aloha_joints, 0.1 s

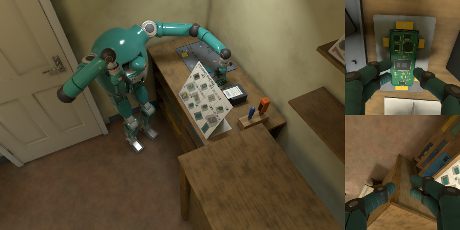R joints 102 79 -41 111 109 -113 -42, 391 -256 1236, 26 2 -97, -23 97 -4, 22, tips 0 -20 145, 12 19 146, -12 19 147. L joints 62 69 -49 70 -95 88 -8, 518 446 878, -3 -5 -100, 94 -35 -1, 33, tips 0 26 145, 12 -24 146, -12 -25 147. Torso joints 475. Base. Camera 1195 -707 2275, -42 40 -82, 73 69 -3
[1.080, 1.197, -0.854, 1.217, -1.657, 1.541, -0.145, 0.26, 0.000, 0.026, 0.145, 0.012, -0.024, 0.146, -0.012, -0.025, 0.147, 1.782, 1.385, -0.718, 1.935, 1.906, -1.973, -0.731, 0.17, 0.000, -0.020, 0.145, 0.012, 0.019, 0.146, -0.012, 0.019, 0.147, 0.475, 0.000, 0.000, 0.000]

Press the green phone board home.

[1.088, 1.196, -0.874, 1.210, -1.674, 1.568, -0.143, 0.27, 0.000, 0.025, 0.146, 0.012, -0.024, 0.146, -0.012, -0.025, 0.147, 1.782, 1.385, -0.718, 1.935, 1.906, -1.973, -0.731, 0.18, 0.000, -0.020, 0.146, 0.012, 0.019, 0.146, -0.012, 0.019, 0.147, 0.475, 0.000, 0.000, 0.000]
